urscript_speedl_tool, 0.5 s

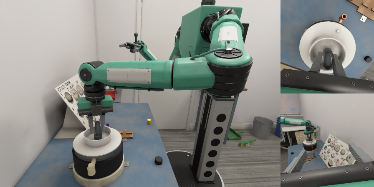R -94 39 1161, -41 8 -91, -90 -21 38, 110. L -145 304 470, 0 100 1, 94 0 34, 27. Base. Camera 471, 1 32 95, 100 -4 0

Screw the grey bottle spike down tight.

speedl(in_tool([0.000, 0.000, 0.000, 0.00, 0.00, 0.00]), a=5) # right
rq_move(0) # right
speedl(in_tool([0.000, 0.001, 0.000, 0.00, -0.01, -2.10]), a=5) # left
rq_move(193) # left
set_base([0.000, 0.000, 0.000])
